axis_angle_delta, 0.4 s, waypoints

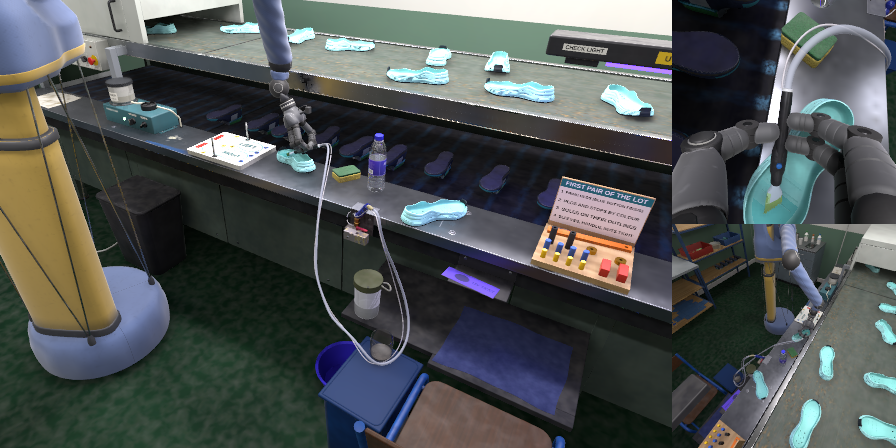R 279 -919 814, -23 -45 -86, -92 38 5, 6, tips 0 -16 158, 15 12 160, -15 12 160. Base. Camera -1387 -1118 1562, 83 4 -55, 6 -100 1

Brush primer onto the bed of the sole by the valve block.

position: 0.9 4.1 0.1; rotation: -0.55 0.67 0.50 0.4; gripper: 0.0; thumb: 0.0 1.7 -1.1; index: 0.0 -1.6 -1.1; middle: 0.0 -1.2 -0.5
base: 0.0 0.0 0.0
